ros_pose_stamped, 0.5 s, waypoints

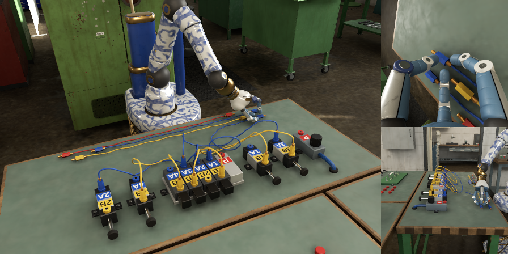R 401 319 23, 11 67 -73, -11 -72 -68, 23, tips 0 -19 147, 17 10 147, -17 10 147. Base. Camera 1383 -368 701, -79 31 -53, 39 92 -3
pose: {position: {x: 0.4007, y: 0.3187, z: 0.0234}, orientation: {x: -0.927, y: 0.073, z: -0.032, w: 0.366}}
gripper: {position: 0.0230}
thumb: {thumb_x: 0.0000, thumb_y: -0.0192, thumb_z: 0.1466}
index: {index_x: 0.0171, index_y: 0.0100, index_z: 0.1469}
middle: {middle_x: -0.0168, middle_y: 0.0098, middle_z: 0.1467}
base: {forward: 0.0000, left: 0.0000, turn_left: 0.000}

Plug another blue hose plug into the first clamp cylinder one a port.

pose: {position: {x: 0.4018, y: 0.3221, z: 0.0138}, orientation: {x: -0.927, y: 0.074, z: -0.033, w: 0.367}}
gripper: {position: 0.0238}
thumb: {thumb_x: 0.0000, thumb_y: -0.0193, thumb_z: 0.1466}
index: {index_x: 0.0167, index_y: 0.0116, index_z: 0.1475}
middle: {middle_x: -0.0168, middle_y: 0.0113, middle_z: 0.1475}
base: {forward: 0.0000, left: -0.0001, turn_left: 0.000}
